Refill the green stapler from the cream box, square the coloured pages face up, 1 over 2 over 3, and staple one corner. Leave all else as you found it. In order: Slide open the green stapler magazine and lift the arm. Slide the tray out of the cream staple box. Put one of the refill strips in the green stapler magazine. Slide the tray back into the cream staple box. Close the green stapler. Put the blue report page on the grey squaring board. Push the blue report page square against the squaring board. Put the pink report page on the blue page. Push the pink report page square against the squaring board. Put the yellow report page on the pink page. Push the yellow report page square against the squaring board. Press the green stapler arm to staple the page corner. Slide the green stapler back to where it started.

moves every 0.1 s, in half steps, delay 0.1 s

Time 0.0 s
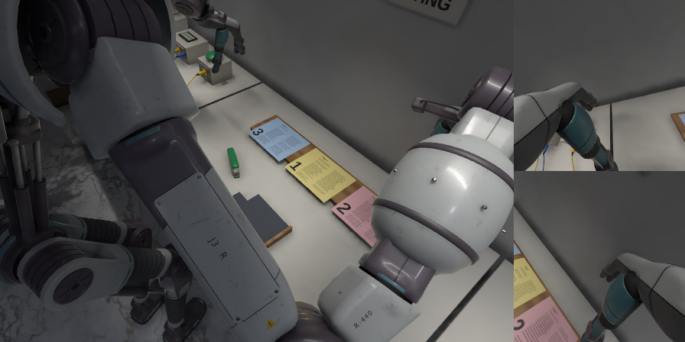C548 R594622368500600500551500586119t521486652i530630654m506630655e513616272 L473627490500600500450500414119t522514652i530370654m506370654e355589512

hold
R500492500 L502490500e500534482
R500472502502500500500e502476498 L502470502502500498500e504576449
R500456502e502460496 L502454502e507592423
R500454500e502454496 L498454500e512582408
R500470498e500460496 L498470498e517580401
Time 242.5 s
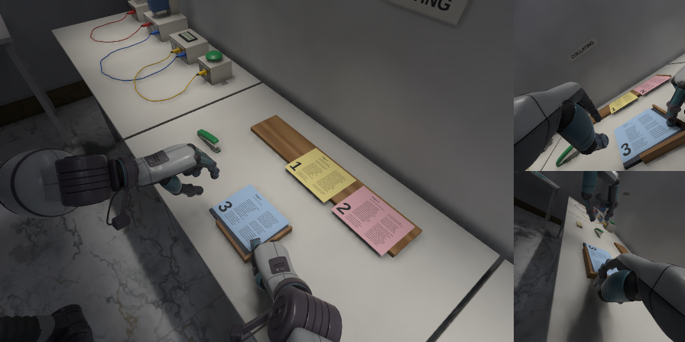C548 R503670321497598518485482597000t544596617i540636650m508550580e499574185 L467639367540587530431550448017t521468654i523416655m509445593e325648372

R495502489
R493502489
R493500489
R493500489
R495500489i500497501
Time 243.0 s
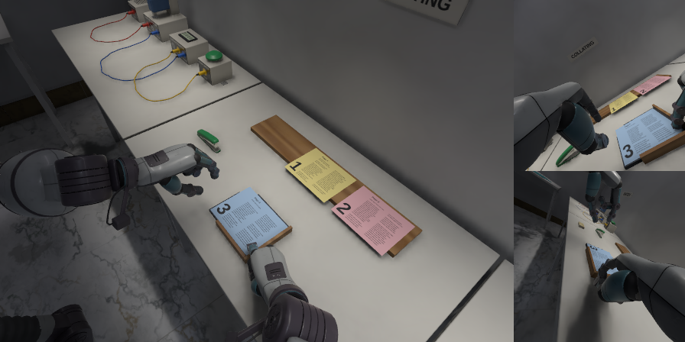C548 R501670319497598518485482597000t544596617i540638649m508550580e498573182 L467639367540587530431550448017t521468654i523416655m509445593e325648372

hold
Ri499496501
Ri499495501
Ri499494502
hold
Ri498494502
hold
R504502498i498494502
Ri499493503
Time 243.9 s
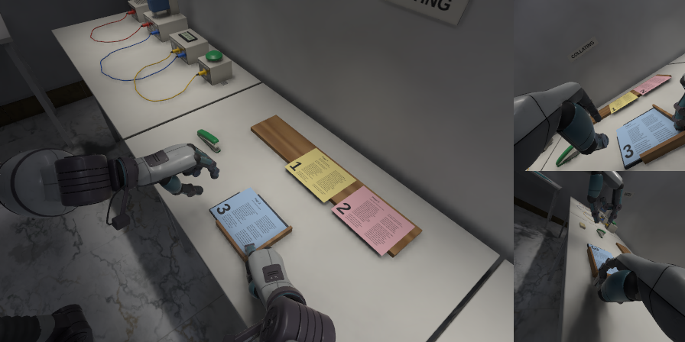C548 R500670318497598517484482597000t544596617i540637649m508550580e497573182 L467639367540587530431550448017t521468654i523416655m509445593e325648372

R503502494
R505500491i498493503
Ri498492503
hold
R504502496i498490504
hold
Ri497489504
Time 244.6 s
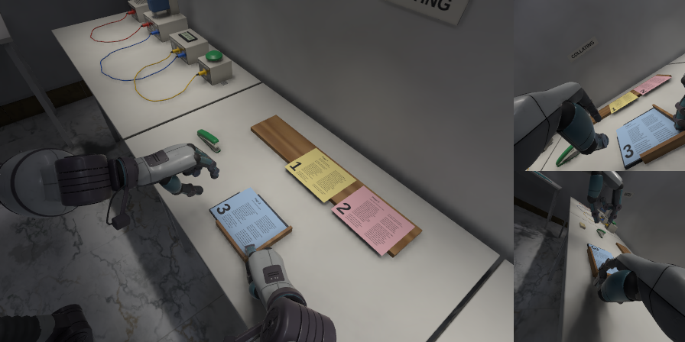C548 R500670318497598518484482597000t544596617i540638649m508550580e497572182 L467639367540587530431550448017t521468654i523416655m509445593e325648372

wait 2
R504498496i498488504
R504496500
R505494506i498488504
R503494508
R503498508
R505500506
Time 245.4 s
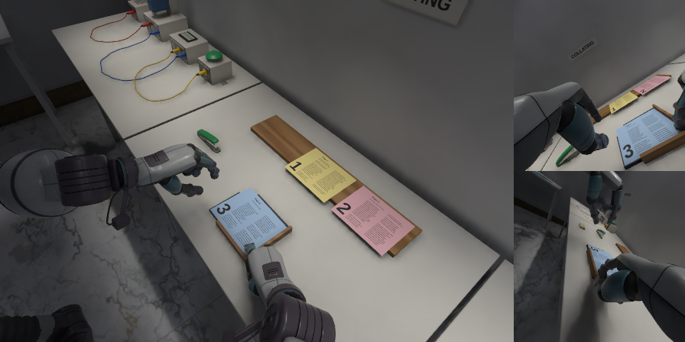C548 R500669319497598517484482597000t544596617i540632651m508550580e498573183 L467639367540587530431550448017t521468654i523416655m509445593e325648372

hold
R504502500
Ri498496501
Ri498497500
Ri498498500
R504502500i498500500
R504504500i498500500
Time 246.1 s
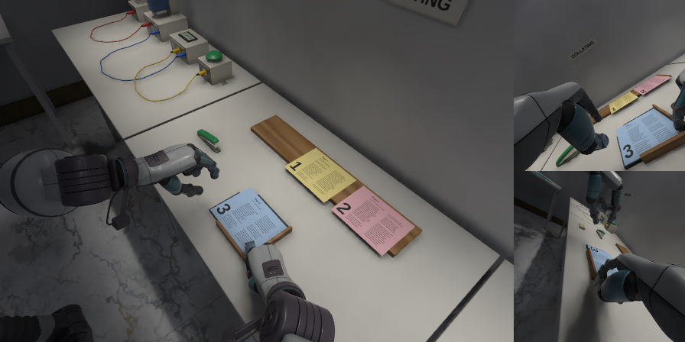C548 R500669320497598518484482597000t544596617i539631651m508550580e498573183 L467639367540587530431550448017t521468654i523416655m509445593e325648372

R504506500i498501500
R502508500i499501500
R500500500i500501500
R500498500i500501500
hold
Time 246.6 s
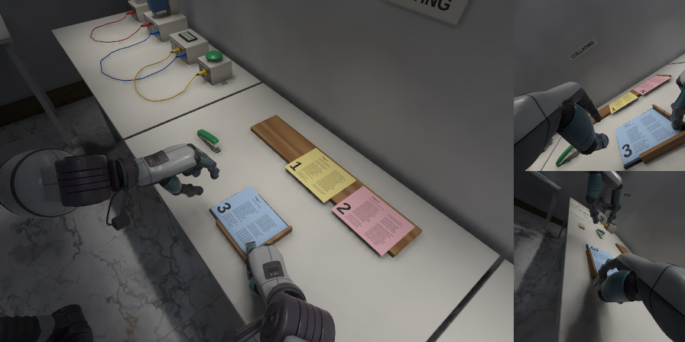C548 R500669320497598518485482597000t544596617i539634650m508550580e498573183 L467639367540587530431550448017t521468654i523416655m509445593e325648372

Ri501501499
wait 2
Ri501501500
R502502500
hold
R502502496
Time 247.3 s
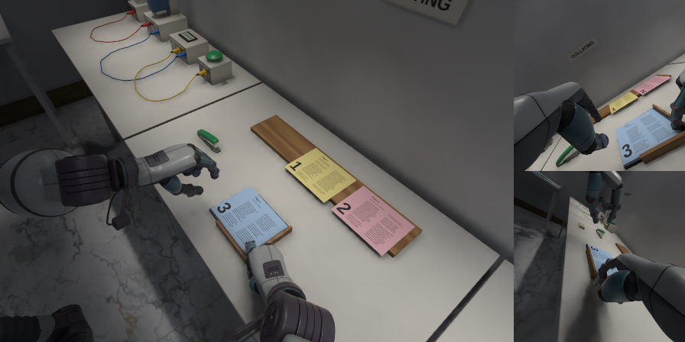C548 R501670320497598518485482597000t544596617i540636649m508550580e498574183 L467639367540587530431550448017t521468654i523416655m509445593e325648372

R501502494
R501502492
R503502492
hold
R502500496i499497501
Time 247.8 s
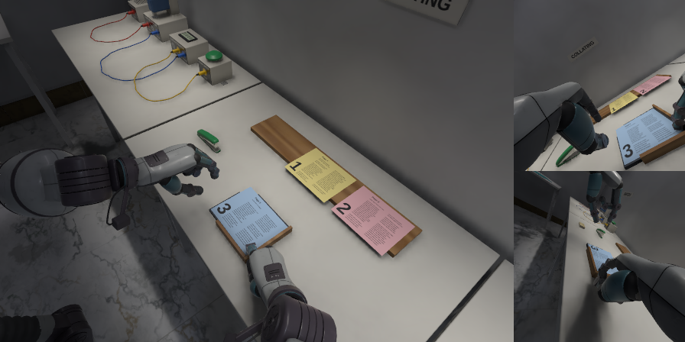C548 R501670318497598518485482597000t544596617i541639649m508550580e497573182 L467639367540587530431550448017t521468654i523416655m509445593e325648372

hold
Ri499496502
Ri499495502
hold
Ri499494502
R500498498
R500494498i498494502
R500490500
R500488502i498494502
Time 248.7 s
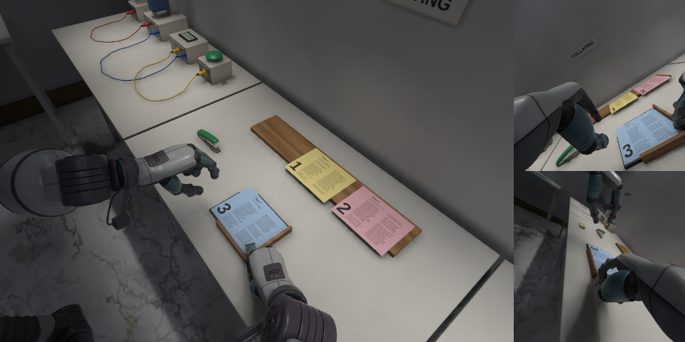C548 R500669318497598517485482597000t544596617i540636649m508550580e497573182 L467639367540587530431550448017t521468654i523416655m509445593e325648372

R497492512
R494498521
R496504517
R499506508i501503499
R500506502i501505499
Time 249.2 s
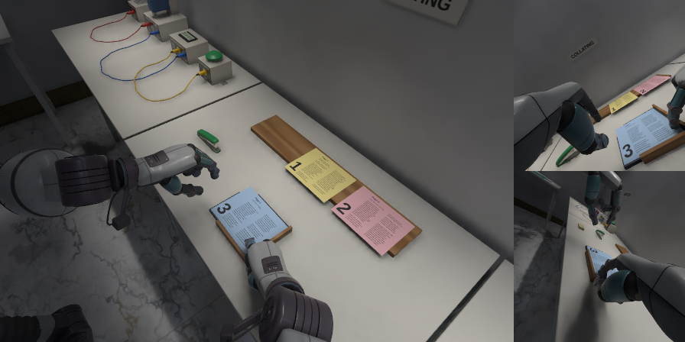C548 R500669321497598517485482597000t544596617i539632651m508550580e498574184 L467639367540587530431550448017t521468654i523416655m509445593e325648372

Ri501504499
hold
hold
R500502500
R500504500
R500504500
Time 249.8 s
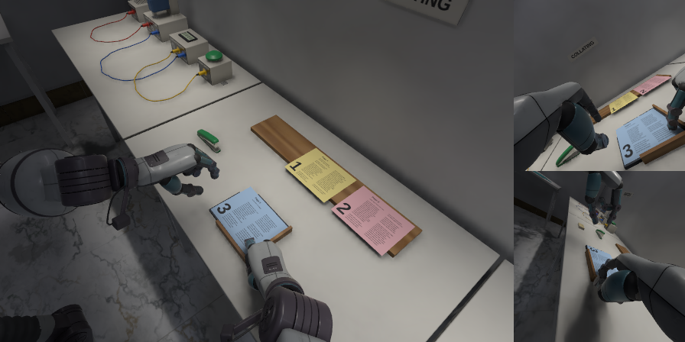C548 R500669321497598518485482597000t544596617i540636650m508550580e498575184 L467639367540587530431550448017t521468654i523416655m509445593e325648372

R500504500
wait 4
R500502498i501500500
hold
R500502500
hold
hold
hold
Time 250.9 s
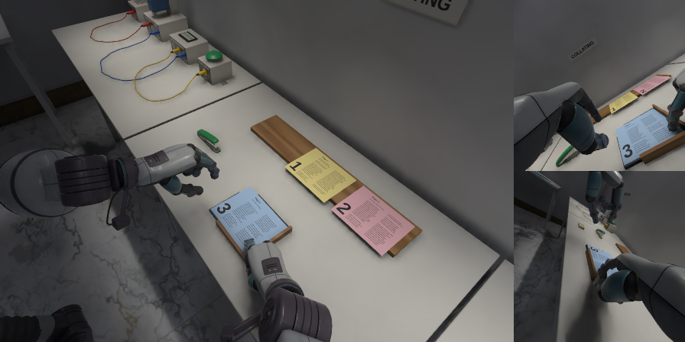C548 R500670321497598518485482597000t544596617i541636650m508550580e498575184 L467639367540587530431550448017t521468654i523416655m509445593e325648372

hold
R500502500
Ri500499500
hold
hold
R500502500i499499500
R500504500
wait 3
Ri500498501
hold
Ri500497502
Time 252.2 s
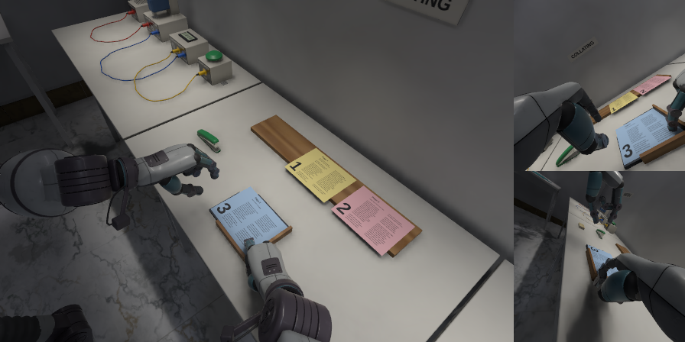C548 R500670322497598518485481597000t544596617i540636650m508550580e498575184 L467639367540587530431550448017t521468654i523416655m509445593e325648372

Ri500498501
Ri500498501
hold
R500504500
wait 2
R500502500
R500500500
Ri500498501
hold
R502500496
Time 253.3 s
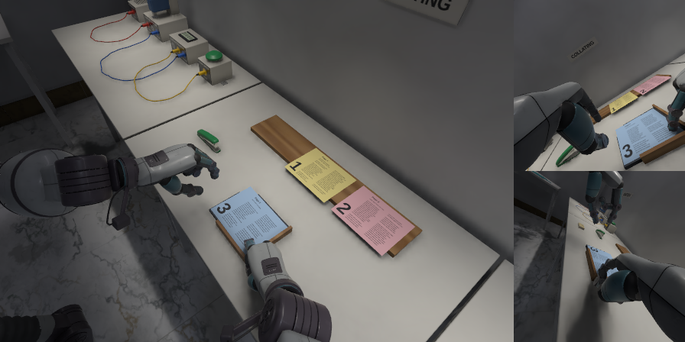C548 R500670322497598518485482597000t544596617i540636650m508550580e498575184 L467639367540587530431550448017t521468654i523416655m509445593e325648372

R501502494
R501502492
R499502492
R499502492
R499502494
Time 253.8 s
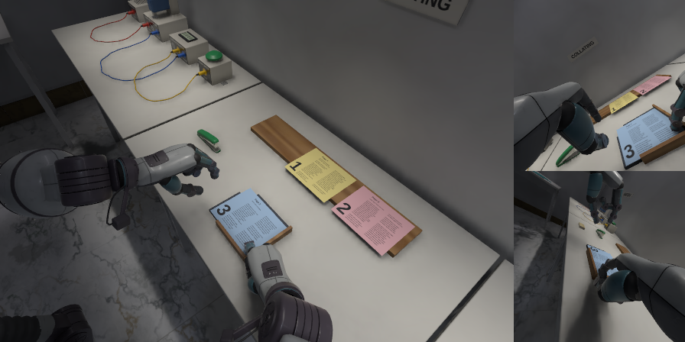C548 R500670320497598518485482597000t544596617i540637650m508550580e497574183 L467639367540587530431550448017t521468654i523416655m509445593e325648372

R500500496
R500500498
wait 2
R502490500i500497500
R504476502
R513460511i501500500
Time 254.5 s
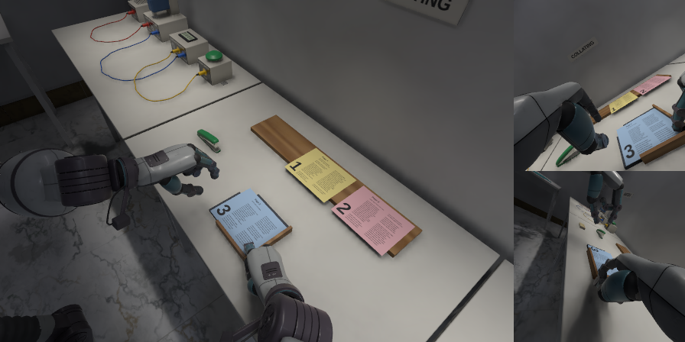C548 R500669319497598518485482597000t544596617i540634650m508550580e497573182 L467639367540587530431550448017t521468654i523416655m509445593e325648372

R524450517i500502500
R537448522i500502500
R547456525 L508502499
R571474526 L545504487
R593490526 L584506475
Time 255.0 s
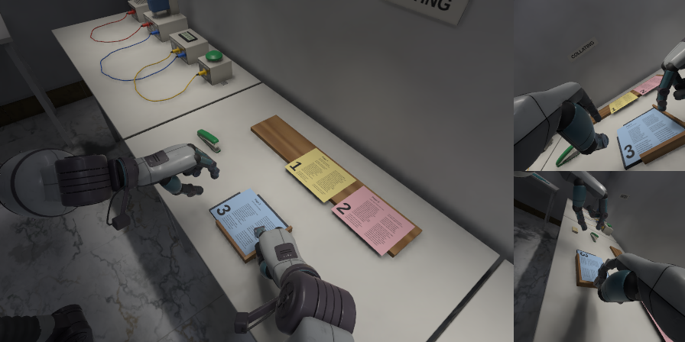C548 R508657324497598518485482597000t544596617i540636650m508550580e500571186 L468639366540587530431550448017t521468654i523416655m509445593e329649371

R608500526e521516544 L607508468498500502500e611514467
R610502526e521516548 L613508465e612506471
R608502526e520520552 L609508468e607500470
R604500527e518522556 L605508468e601496467
R603502525 L605506466e599492467
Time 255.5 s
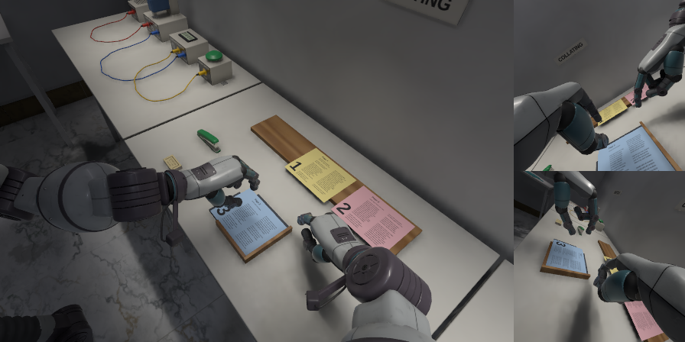C548 R536657331496598518484482597000t544596617i540636650m508550580e505577199 L496642358539587529430549447017t521468654i523416655m509445593e357650362

R608500526 L609506466498502500500e599486467
R608502526 L609508468e597482467
R608502526 L609508468e595476467
R606502526 L607508468500500500500e597466489
R606500526 L605508468e606446526
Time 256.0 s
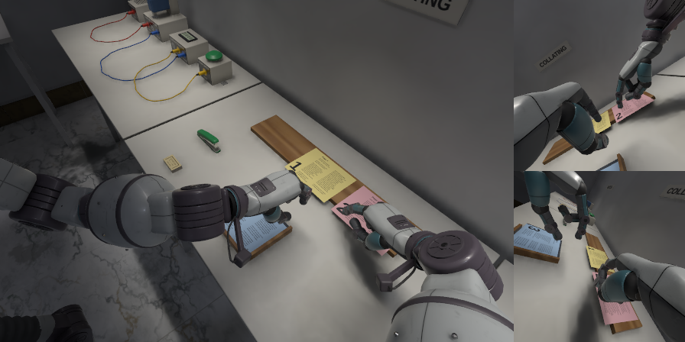C548 R564657338496598518484482597000t544596617i540636650m508550580e510582219 L524644350538588529429547447017t521468654i523416655m509445593e384644355

R606502526 L598514475498502500500e603432555
R599502525 L591518486e596426564
R562502517 L573526502e575432560
L556532516e558438554
L547534521e548442549
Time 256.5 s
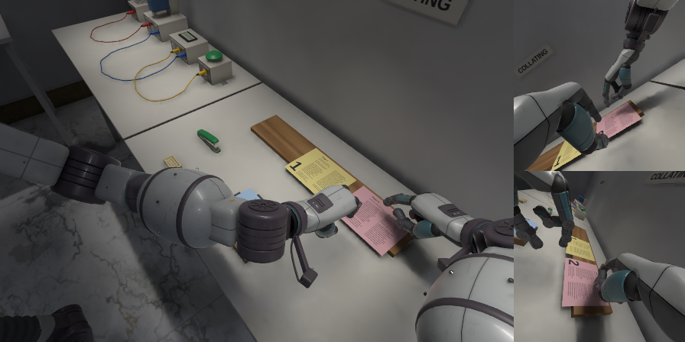C548 R586658344496598518484482597000t544596617i540636650m508550580e513583240 L548649346537588529429547447017t521468654i523416655m509445593e406627368

L542532519e540456530
R500502500 L526522515e521478512
hold
L500500504
hold
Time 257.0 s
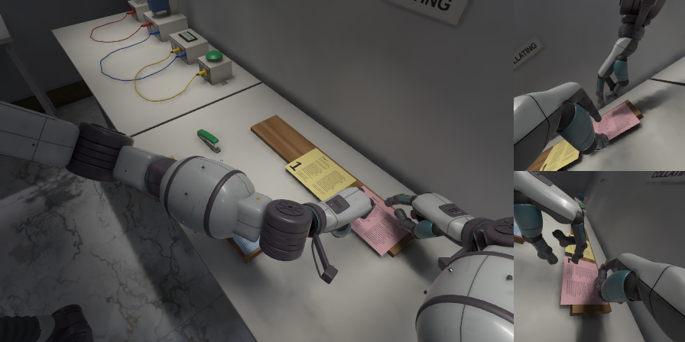C548 R586657344497598517485482597000t544596617i540636650m508550580e513582240 L555654350538588528429547447017t521468654i523416655m509445593e411621372

L498500500500500500500
hold
R500504500 L502504500
R494518503 L506516499504500496500e507492505
R491532505 L508528499505500493500e511486511
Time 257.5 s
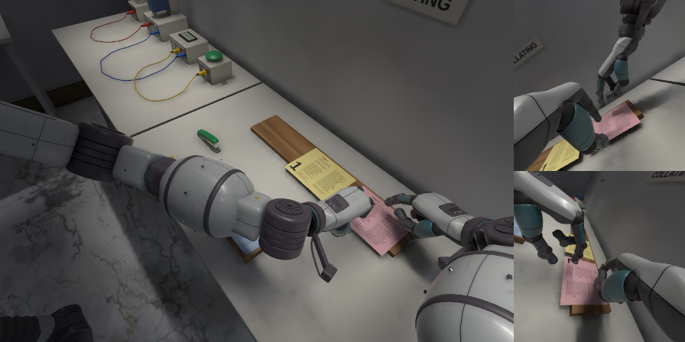C548 R586658344497598517485482597000t544596617i540636650m508550580e513583240 L555655350538588528429547447017t521468654i523416655m509445593e412621372

R487540508 L508534499507500491500e511490505
R489538507 L508532501507498491500e510492501
R492524503 L506522499e508492501
L502508500502500498500
hold
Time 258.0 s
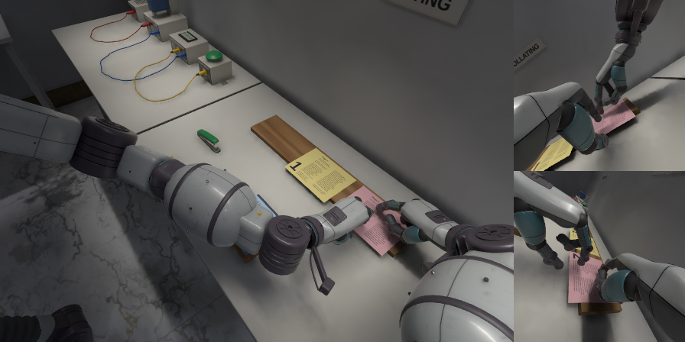C548 R583666345497598517485482597000t544596617i540636650m508550580e512586241 L557662350543584533433554449017t521468654i523416655m509445593e414618373

hold
hold
hold
R502502500
R500506500
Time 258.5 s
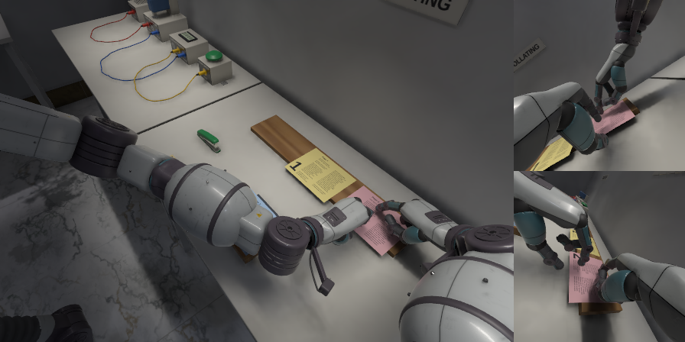C548 R583666345497598517485482597000t544596617i540636650m508550580e512586241 L557661350543584533433554450017t521468654i523416655m509445593e414618373

R500508500
R500510500
R500510500
R500510500
R500510500
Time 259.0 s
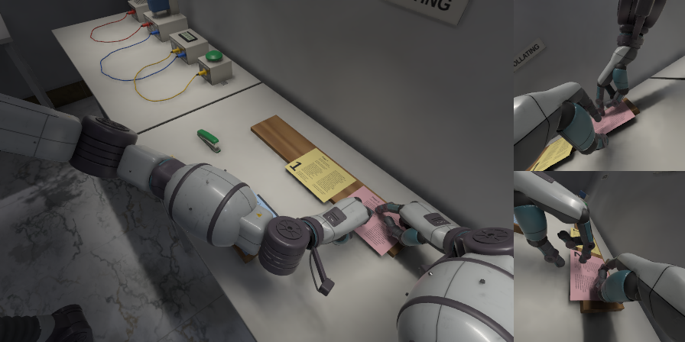C548 R583668345497598517485482597000t544596617i540636650m508550580e511588242 L557661350543584533433554450017t521468654i523416655m509445593e414618373

R500510500
R500498500
R500498500
hold
hold
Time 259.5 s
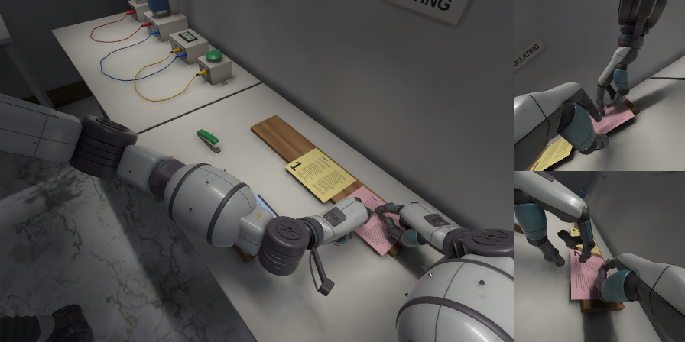C548 R584668345497598518485482597000t544596617i540636650m508550580e511588243 L557661350543584533433554450017t521468654i523416655m509445593e414618373

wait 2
L500502500
L502504502e505492506
L502508502e509486509
L502508502e511484511
L500512500e507488507
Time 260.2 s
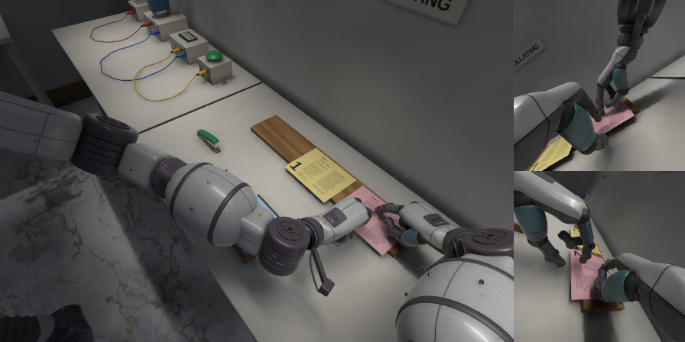C548 R584668345497598517485482597000t544596617i540636650m508550580e511588243 L557662350544584533433555450017t521468654i523416655m509445593e415616375

L500510500
L500508500
L500500500
hold
Lt500502500
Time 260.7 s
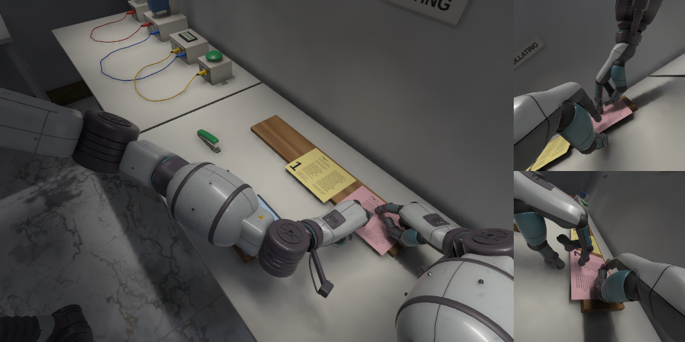C548 R583668345497598517485482597000t544596617i540636650m508550580e511588243 L557664350543584533433554450016t521467654i523416655m509445593e416616375

hold
hold
hold
R500502500 L504500502e506492503
L511500505e513484507
L513500509e517480508
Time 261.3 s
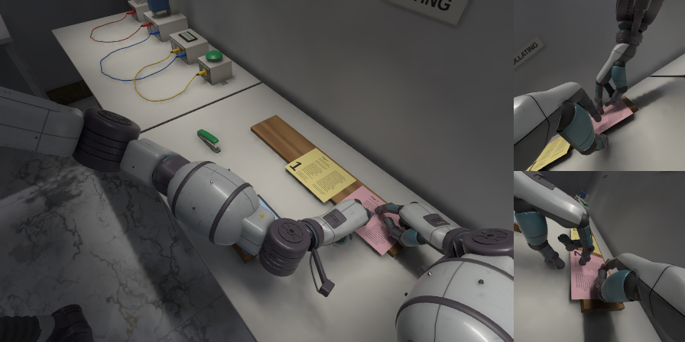C548 R583668345497598518485482597000t544596617i540636650m508550580e511588243 L558663351544584533433555450017t521468653i523416655m509445593e417614375

L511500509500500500500e513482507
R500502500 L505496506505500493500e507490505
L500490500509500489500
L496490496512500485500
Ri500499500 L498482496514500480500
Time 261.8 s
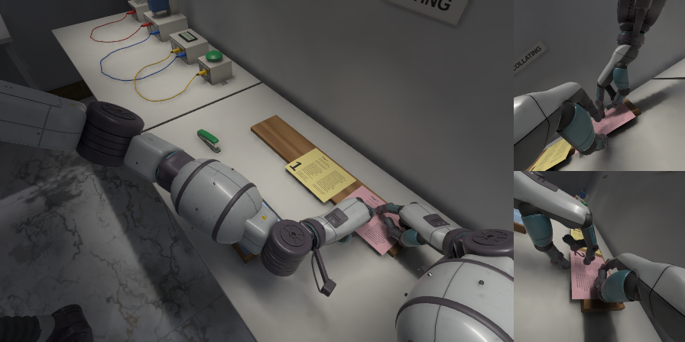C548 R583668345497598518485482597000t544596617i540637650m508550580e511588243 L560661352549579538437562453017t521468653i523416655m509445593e418612376

L498482498514500480500
L500480500514500480500
L502478504512500485500
L507476505511500487500
L513478509e510486503
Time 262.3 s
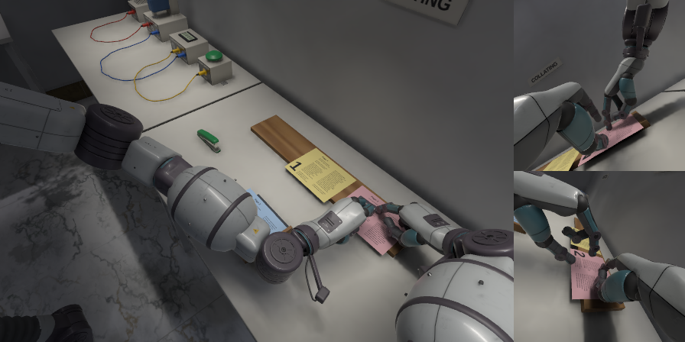C548 R583668345497598518485482597000t544596617i540637649m508550580e511588243 L560655353560565546448576461017t521468653i523416655m509445593e418613376

L517486510
L518492514
L515498512
L513502511
L509504509
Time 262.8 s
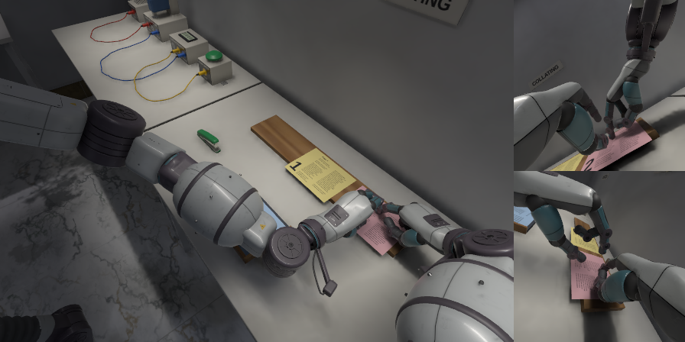C548 R583668345497598518485482597000t544596617i540636649m508550580e511588243 L564653355561564546448577461017t521468653i523416655m509445593e420611375

L505504506
Ri500499501
hold
hold
R500488500 L487500491491500511500
R500472500i500498500 L474500483482500522500
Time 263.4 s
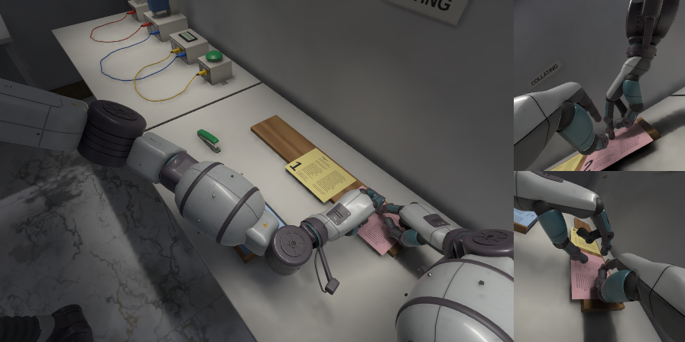C548 R583668345497598518485482597000t544596617i540636650m508550580e511588242 L564654355559567545446574460017t521468653i523416655m509445593e420611376

R500462502i500499500 L466496480479500529500e487498526
R500464500i500501500 L466496480479500529500e491494523
R500478500 L468498479479500529500e492496517
L470500481481500526500e493498513
L481500488488500517500
